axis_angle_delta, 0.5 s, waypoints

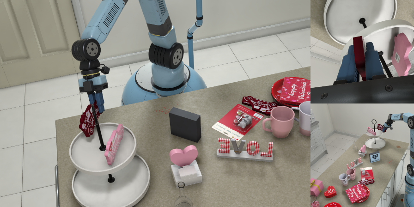R 673 -364 257, 49 -1 -87, 42 88 23, 16. Camera 1947 -305 1321, -76 9 -65, 20 97 -10

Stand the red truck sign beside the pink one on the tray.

position: 7.7 -1.1 -1.8; rotation: -0.95 0.30 0.11 13.0; gripper: 0.0
